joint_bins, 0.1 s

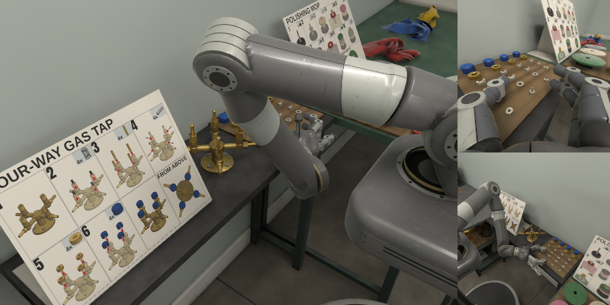R joints -26 74 -23 134 -147 86 -81, 488 -238 45, 61 -78 -16, -79 -62 0, 80, tips 0 -60 176, 30 45 178, 0 43 178, -30 121 160. Torso joints 754. Base. Camera 8 666 727, 49 -62 -61, -79 -62 0

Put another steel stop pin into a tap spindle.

128 129 128 127 129 129 128 100 128 130 128 128 125 128 128 125 128 128 128 128 128 128 128 128
